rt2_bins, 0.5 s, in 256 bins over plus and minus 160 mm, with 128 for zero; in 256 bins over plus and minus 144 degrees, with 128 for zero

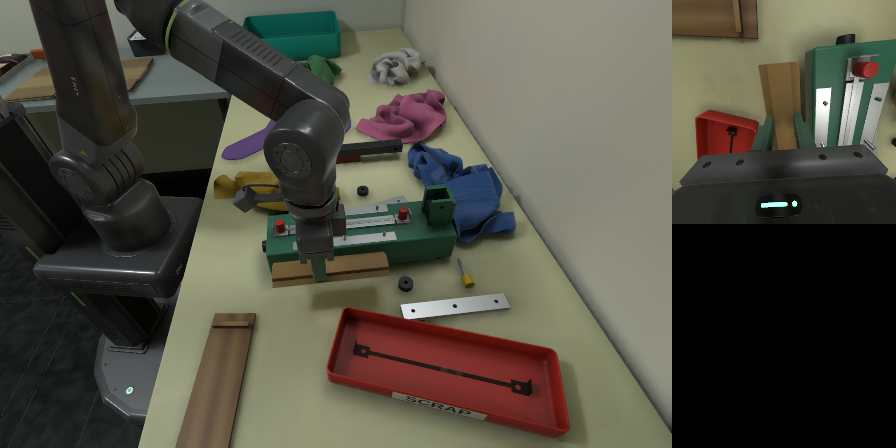R 516 -175 78, 0 0 -100, -20 98 0, 27. Base. Camera 597 -527 529, -10 70 -71, 99 10 -4

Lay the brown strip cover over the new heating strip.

0 135 190 170 128 128 128 199 128 128 128
